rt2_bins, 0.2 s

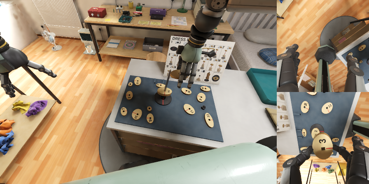R 472 -290 293, 2 10 -100, -98 20 0, 52, tips 0 -36 145, 23 84 143, 0 34 147, -23 85 142. L 495 343 333, 1 1 -100, 40 -92 0, 126, tips 0 76 145, 23 -74 147, 0 -74 147, -23 -74 147. Base. Camera 98 -14 681, 60 -11 -79, -19 -98 0

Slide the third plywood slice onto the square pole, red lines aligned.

0 155 139 130 130 128 110 180 128 128 128 128 127 129 128 128 128 128 129 127 128 128 128 128 128 128 0 128 128 128 128 128 128 128 128 128 128 128 128 128 128 128
